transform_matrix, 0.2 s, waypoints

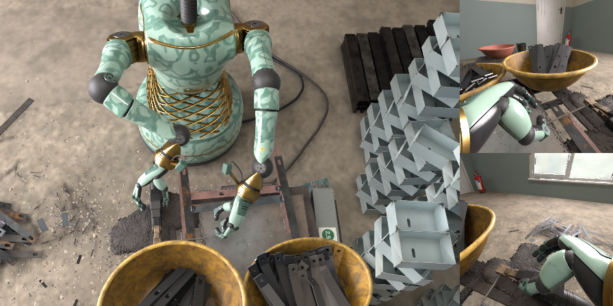R 493 -152 84, 65 7 -76, -5 -99 -12, 44, tips 13 11 104, 18 68 105, 3 67 105. L 566 -1 67, -3 -67 -74, -100 4 0, 9, tips 14 -24 90, 15 -54 92, 5 -37 62. Camera 957 -97 1184, -47 13 -87, 17 98 6
right matrix: 0.760 -0.046 0.649 0.493 -0.116 -0.991 0.065 -0.152 0.640 -0.124 -0.758 0.084; gripper: 0.044; thumb: 0.013 0.011 0.104; index: 0.018 0.068 0.105; middle: 0.003 0.067 0.105
left matrix: -0.031 -0.999 -0.032 0.566 -0.743 0.044 -0.667 -0.001 0.668 0.003 -0.744 0.067; gripper: 0.009; thumb: 0.014 -0.024 0.090; index: 0.015 -0.054 0.092; middle: 0.005 -0.037 0.062

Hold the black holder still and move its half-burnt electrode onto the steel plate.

right matrix: 0.759 -0.046 0.650 0.492 -0.116 -0.991 0.065 -0.153 0.641 -0.125 -0.757 0.080
left matrix: -0.031 -0.999 -0.032 0.566 -0.744 0.044 -0.667 -0.001 0.668 0.003 -0.744 0.062; gripper: 0.008; thumb: 0.014 -0.024 0.091; middle: 0.005 -0.036 0.062
